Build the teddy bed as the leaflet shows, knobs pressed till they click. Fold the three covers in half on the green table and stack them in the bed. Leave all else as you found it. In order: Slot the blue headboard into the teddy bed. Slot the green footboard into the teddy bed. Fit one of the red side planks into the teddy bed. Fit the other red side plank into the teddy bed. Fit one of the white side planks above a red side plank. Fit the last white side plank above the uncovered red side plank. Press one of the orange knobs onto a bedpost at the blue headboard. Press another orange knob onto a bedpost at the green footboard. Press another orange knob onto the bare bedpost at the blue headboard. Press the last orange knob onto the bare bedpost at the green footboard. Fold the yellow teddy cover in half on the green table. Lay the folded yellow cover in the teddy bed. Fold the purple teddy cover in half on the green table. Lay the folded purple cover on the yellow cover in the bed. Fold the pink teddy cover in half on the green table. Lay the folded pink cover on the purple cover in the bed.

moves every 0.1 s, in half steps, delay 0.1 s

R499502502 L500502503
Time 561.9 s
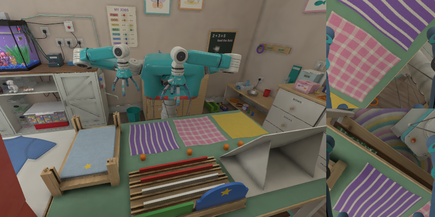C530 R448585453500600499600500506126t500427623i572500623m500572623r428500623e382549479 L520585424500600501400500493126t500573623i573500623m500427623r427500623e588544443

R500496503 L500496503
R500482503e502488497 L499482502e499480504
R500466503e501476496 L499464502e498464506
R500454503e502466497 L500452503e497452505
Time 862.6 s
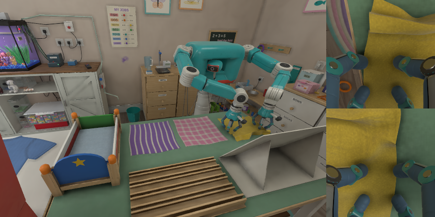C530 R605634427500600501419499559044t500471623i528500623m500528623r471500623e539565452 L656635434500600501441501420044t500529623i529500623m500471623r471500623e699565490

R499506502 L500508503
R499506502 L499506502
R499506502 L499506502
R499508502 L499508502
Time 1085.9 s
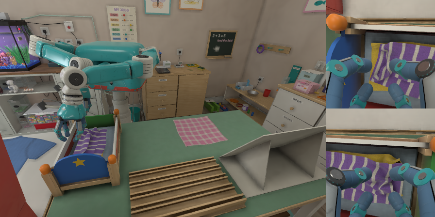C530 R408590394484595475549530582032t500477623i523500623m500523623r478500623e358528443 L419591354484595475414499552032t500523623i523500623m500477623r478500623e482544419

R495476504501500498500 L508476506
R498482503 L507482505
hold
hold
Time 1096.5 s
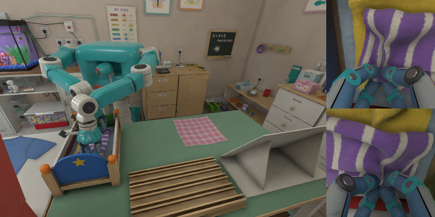C530 R428616396525597497553488584005t500488622i512500624m500507621r491500623e362553442 L433617354499599486415506553008t500511623i511500624m500490622r491500623e480555419

R503500500t500492500i511500500m500512501 Lt500508501i512500500m500489501r489500501
Ri505500501r495500501 Lt500502500i505500500m500495500
Rt500501500i501500501m500501500 Lm500499500r499500500
Rt500501500 Lm500501500
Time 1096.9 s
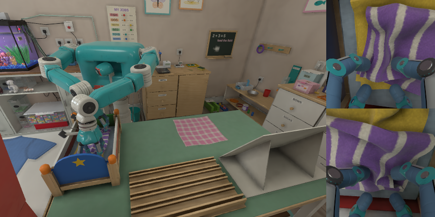C530 R428616397525597497553489584037t500474623i525500623m500525623r476500623e361553442 L434617354499599485415507553037t500525624i525500623m500475623r475500623e480555419

Rt500503499i495500498m500495498r505500498
R504500498t500507497i489500496m500489496r512500495
R504492498t500509497i486500495m500486495r515500494 L502494504
R504484498t500498502i503500502m500503502r496500502 L502486504
R501474496i508500503 L503476502
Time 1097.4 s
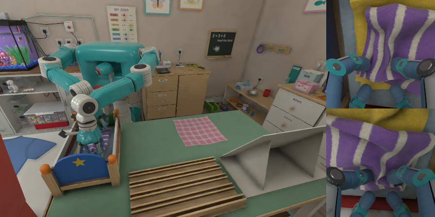C530 R428615396525597497553488584023t500481621i517500620m500517620r484500620e361552442 L434616354499599486415507553036t500525623i525500623m500475623r475500623e480555419

R502480497 L503482502
Rt500497500r495500501
hold
R503500500m500501500 L503500502
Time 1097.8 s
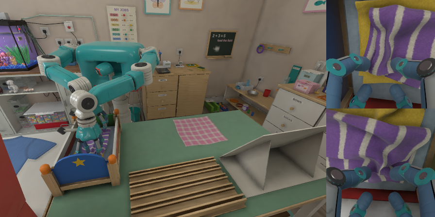C530 R428611396525597497553489584035t500476623i524500623m500524623r476500623e361550442 L434613354499599485415507553036t500525623i525500623m500476623r475500623e481553419

R500496500499500502500m500501500 L500496503
R496490499497500505500 L498490503499500502500
R490482498495500507500 L492480504498500503500
R483474496495500511500 L490472503497500505500
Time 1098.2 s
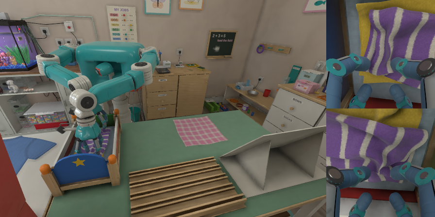C530 R427610396523597496553491584036t500475623i524500623m500524623r475500623e360549442 L433612354498599485415506553036t500525623i525500623m500476623r475500623e481553419

R478468497492500514500 L485466504497500505500
R477462498491500516500 L483462503495500507500
R475460497491500516500 L483460503495500507500
R475460497491500516500 L483460503495498507500
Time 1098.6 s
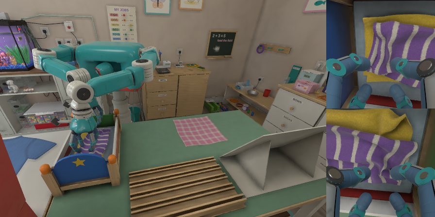C530 R421602396513599490554501584036t500475623i524500623m500525623r475500623e358542441 L429604354494598482415504553036t500525623i525500623m500476623r475500623e482549419

R473460496491500516500 L482460505495498507500
R473460496491500516500 L482460505495500507500
R473460496491500516500 L483458503495500507500
R475460497491500516500 L482458505495500507500
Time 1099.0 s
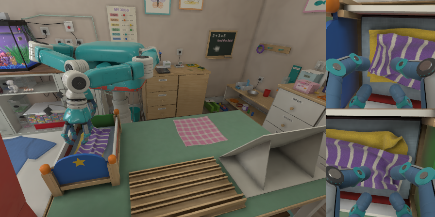C530 R414593395501599483553514584036t500475623i524500623m500525623r475500623e356534442 L424595354489597479415502552036t500525623i525500623m500476623r475500623e482545419

R477464498491500516500 L485464504497500505500
R480468498492500514500 L488466504497500505500
R485476497495500511500 L490474503
R490482498495500507500 L493482503498500503500
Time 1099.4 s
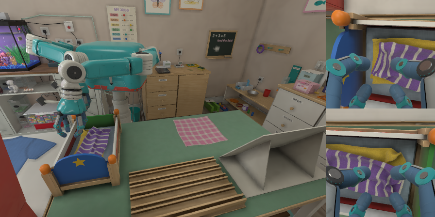C530 R409586394491597477551524583036t500475623i524500623m500525623r475500623e355527443 L420587354486596476414500552036t500525623i525500623m500476623r475500623e481541419

R496488499498500503500 L496490502
hold
hold
hold
hold
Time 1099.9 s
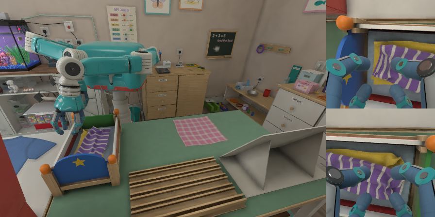C530 R407584394489596476550526582036t500475623i524500623m500525623r475500623e354525444 L419585354485596475414500552036t500525623i525500623m500476623r475500623e481540419

hold
hold
L505502503
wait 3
B500500501
B500500508
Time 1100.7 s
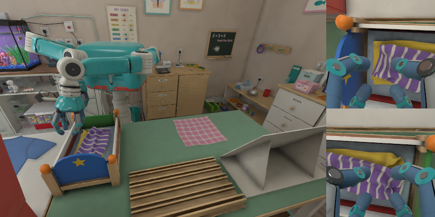C530 R407584394489596476550526582036t500475623i524500623m500525623r475500623e354525444 L420585354485596475414500552036t500525623i525500623m500476623r475500623e481540419

B500500521
R506500499499500502500 L505500503 B500500535
R507500500 L507500505 B500502546
B500503555
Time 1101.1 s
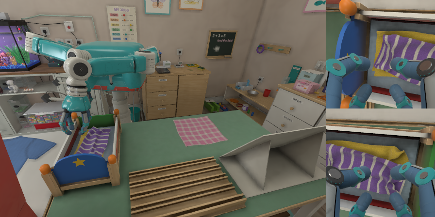C530 R413584393490596475546527585036t500475623i524500623m500525623r475500623e358525440 L428585355487596475412500547036t500525623i525500623m500476623r475500623e486540422

R504502498 L504502501 B499505562
L504502501 B499507567
R506500499 B499510571
L504502501 B499513569
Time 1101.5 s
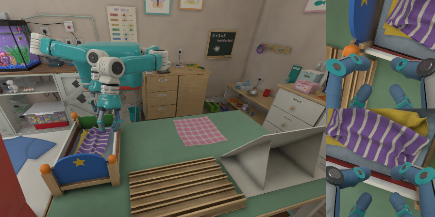C530 R435584394495596474529527592036t500475623i524500623m500525623r475500623e373525430 L457585359492596472404500529036t500525623i525500623m500476623r475500623e501540437

B499516567
B498518576
L509508494500498500500 B499519581
B500516563
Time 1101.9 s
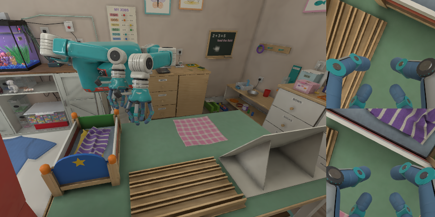C530 R458583401501596473510527596036t500475623i525500623m500525623r475500623e391526422 L486583371498596471401501510036t500525623i525500623m500476623r475500623e515540454

B501513548
B504511540
R504502498 L504502498 B505510525
L514516490 B500507502
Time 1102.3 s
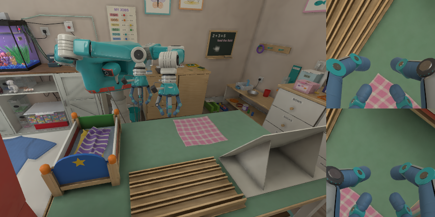C530 R479582410505596473494527596036t500475623i525500623m500525623r475500623e409526420 L512583385503595470400501493036t500525623i525500623m500476623r475500623e526540471

R492502494
L480486508
hold
hold
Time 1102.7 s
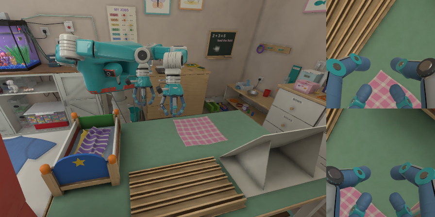C530 R480583410505596473494527596036t500475623i525500623m500525623r475500623e409525418 L512583385503595470400501492036t500525623i525500623m500476623r475500623e526540472

hold
hold
hold
hold
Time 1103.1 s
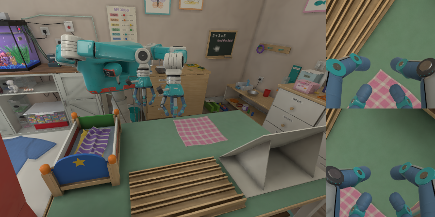C530 R480584410504596473494527596036t500475623i525500623m500525623r475500623e409526419 L514585385503596471400500492036t500525623i525500623m500476623r475500623e526540472

hold
R502504501502496501500t500495500i505500500m500505500r495500500 L509506509502496501500t500504500i504500500m500496500r496500500 B500500500
R497504505502492501500 L513508519502490501500t500512500i512500500m500487500r488500500
R494504508500490503500 L522514528503486502500t500520500i520500500m500479500r480500500
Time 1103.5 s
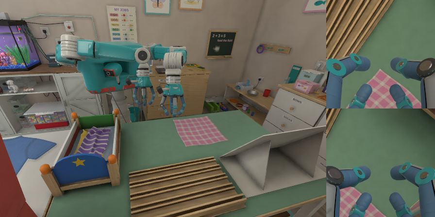C530 R480584410505596474492527596038t500474623i525500623m500525623r475500623e409526420 L514585386503596471400500491037t500525623i526500623m500475623r475500623e527540473

R493506507502486504500 L527520534507482505500t500518500i518500500m500481500r482500500
R489508509502482504500 L533526543507476505500
R484508513502478504500 L533528547507472505500r494500500
R484508513504478505500 L533532547508472506500
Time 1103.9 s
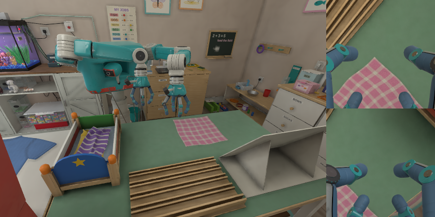C530 R477584412505597475482525595046t500470623i529500623m500529623r471500623e406525417 L519588394504597475403499477076t500545624i544500623m500456623r456500623e534542478

R485508511504478505500 L532534545508472506500
R485510514504478505500 L532536542508472506500
R485508514504478505500 L530538538508472506500
R484508513504478505500 L528540537508472506500
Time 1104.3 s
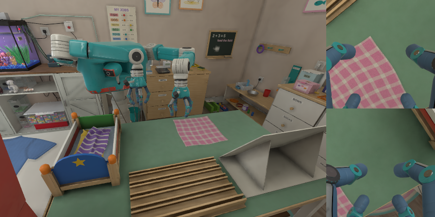C530 R473586416506597478465522591046t500470623i529500623m500530623r470500623e402525415 L525595404505598481410497457080t500547623i546500623m500453623r454500623e542544484

R485510511504478505500 L525540535507472505500
R485510514504478505500 L524542532507472505500
R485508514504478505500 L522544528508472506500
R484508513501480506500 L522544525508472506500
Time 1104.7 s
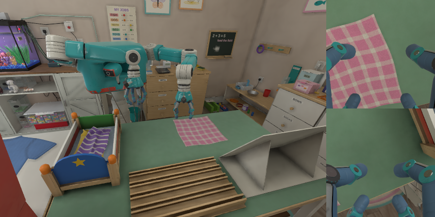C530 R468587419506598482449519584046t500470623i529500623m500530623r470500623e399526413 L530603412505599488422497438080t500547623i546500623m500453623r454500623e546548489

R484508513501478506500 L520546524507472505500
R484508513504478505500 L517546522507472505500
R484508513504478505500 L516548519508474506500
R484510513504478505500 L513550516507480505500
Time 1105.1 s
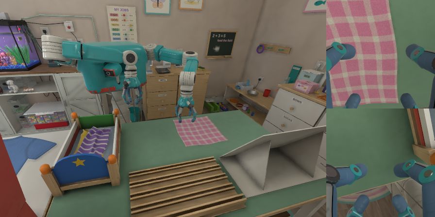C530 R464589423505599484435515575046t500470623i529500623m500530623r470500623e396526411 L534612418504600494437498422080t500547623i546500623m500453623r454500623e548552492

R485508514504478505500 L514554515506488502500
R484508513504480505500 L512558511504492501500
R485508511504480505500 L509558509504494501500
R486508512502480504500 L508554506
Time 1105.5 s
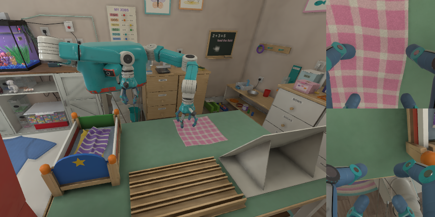C530 R459590426504599488422511562046t500470623i529500623m500530623r470500623e392527409 L536625422502600500447501415080t500547623i546500623m500453623r454500623e548559492

R488506511502482504500 L504546501502498501500
R493506507502488504500 L503536500
R498506503502492501500 L502526497
R500504503 L504516498
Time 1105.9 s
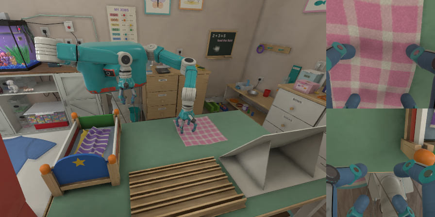C530 R456591428503599489416508553046t500470623i529500623m500530623r470500623e391527408 L537633423502600501448502415080t500547623i546500623m500453623r454500623e547563492

hold
hold
hold
hold
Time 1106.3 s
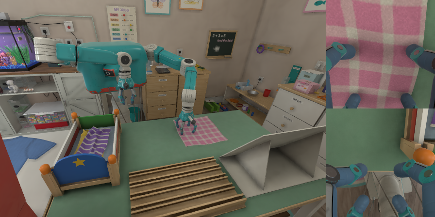C530 R456591429503599490415508552046t500470623i529500623m500530623r470500623e391527408 L537635423502600501448502415080t500547623i546500623m500453623r454500623e546563492

hold
R505504496 L503504495
L503504492
hold
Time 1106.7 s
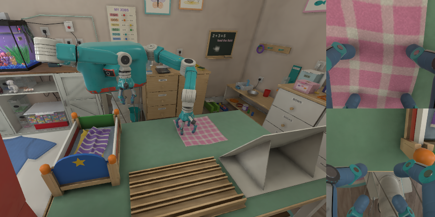C530 R456591429503599490415508552046t500470623i529500623m500530623r470500623e391527408 L537635423502600501448502415080t500547623i546500623m500453623r454500623e546563491

L502504497
R504502498
hold
hold
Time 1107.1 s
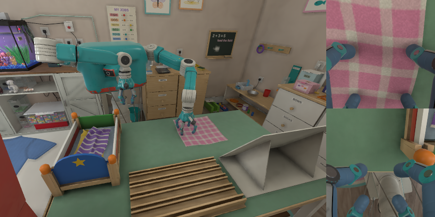C530 R456592428503599490415508552046t500470623i529500623m500530623r470500623e391527408 L537635422502600501448502415080t500547623i546500623m500453623r454500623e546564491

L504506498
L504508498
hold
L503506500
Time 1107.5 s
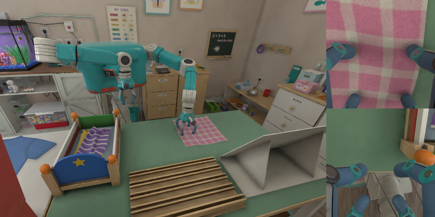C530 R456592428503599490415508552046t500470623i529500623m500530623r470500623e391527408 L537635422502600501448502415080t500547623i546500623m500453623r454500623e545564491

L503508500
hold
L502508497
hold
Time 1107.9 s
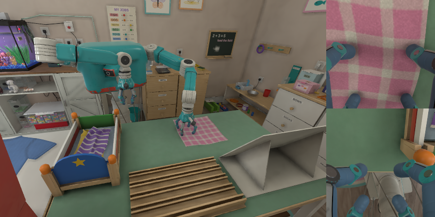C530 R456592428503599490415508552046t500470623i529500623m500530623r470500623e391527408 L537636422502600501448502415080t500547623i546500623m500453623r454500623e545564491

L497506498
L489506495
L483508493r499500500
L477508491
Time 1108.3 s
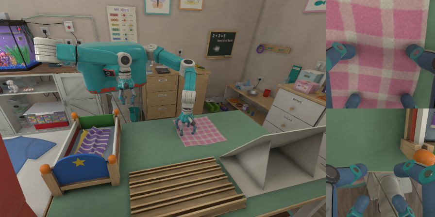C530 R456592428503599490415508552046t500470623i529500623m500530623r470500623e391527408 L536636422501600501448502415080t500547623i546500623m500453623r454500623e545564490

L469508488
L462508488t500500499
L459508488r498500500
L456508486
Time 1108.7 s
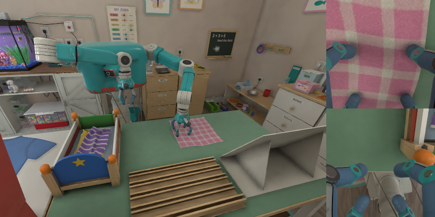C530 R456592428503599490415508552046t500470623i529500623m500530623r470500623e391527408 L529636420501600501448501415080t500546623i546500623m500453623r454500623e543565488

L453508484r497500501
L452508485t500500501
L452508485r497500501
L452508485
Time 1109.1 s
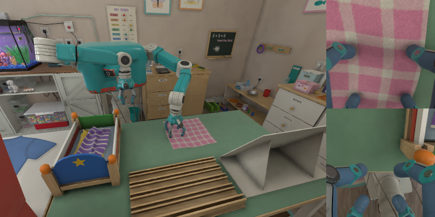C530 R456592428503599490415508552046t500470623i529500623m500530623r470500623e391527408 L519636417501600501448502415080t500546623i546500623m500453623r454500623e539565484

L452508485r497500501
L452508485
L452508485t500501500
L456508486
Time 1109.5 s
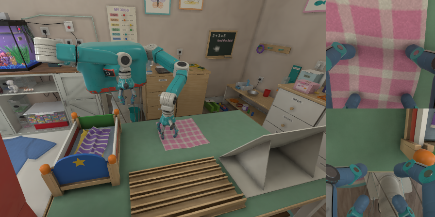C530 R456592428503599490415508552046t500470623i529500623m500530623r470500623e391527408 L509636414501600501448501415079t500546623i546500623m500453623r453500623e534566480

L460508487
L464508489
L470508491t500501499
L474508492
